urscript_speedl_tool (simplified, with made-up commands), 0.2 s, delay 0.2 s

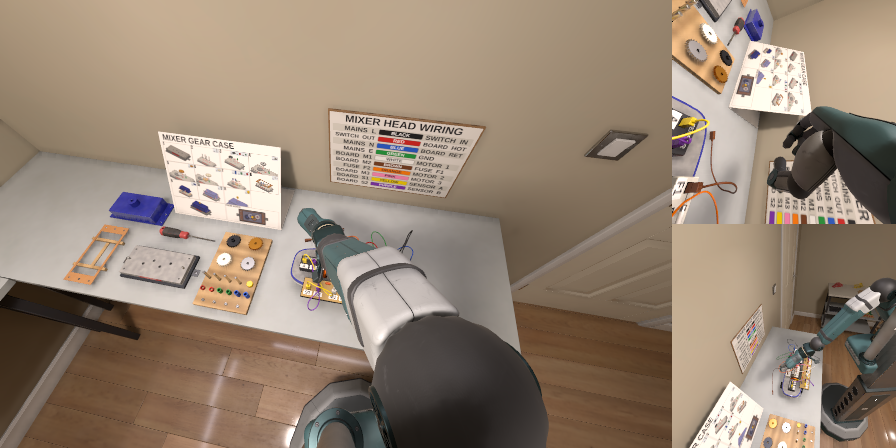R -42 629 393, 25 83 50, -75 -16 64, 8, tips 17 30 107, 18 64 108, 6 43 74. Base. Head 82 58. Camera 855, 0 85 53, 100 0 0

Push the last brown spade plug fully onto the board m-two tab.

speedl(in_tool([0.005, 0.047, -0.003, 0.12, 0.42, 0.47]), a=5)
rq_move(233)
set_thumb([0.000, 0.000, 0.000])
set_index([0.000, 0.000, 0.000])
set_middle([0.000, 0.000, 0.000])
set_base([0.000, 0.000, 0.00])
set_head([0.00, 0.00])
